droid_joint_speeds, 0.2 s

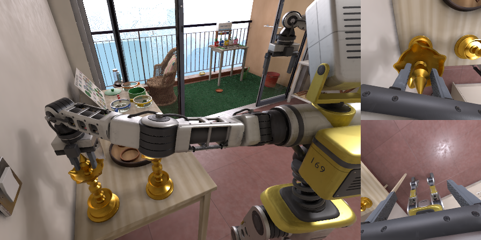R joints 135 19 -103 83 -48 98 -117, 400 -55 417, 0 0 -100, 0 -100 0, 110. L joints 53 114 -65 53 107 -91 -57, 106 755 243, 0 0 -100, 2 -100 0, 42. Torso joints 467. Base. Camera -357 485 689, 84 -9 -54, -13 -99 -2

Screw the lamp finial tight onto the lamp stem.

[0.00, 0.00, 0.00, 0.00, 0.00, 0.00, 0.00, 0.00, -0.08, 0.03, -0.03, 0.02, 0.10, 0.05, 2.00, 0.62, 0.000, 0.000, 0.000, 0.00]
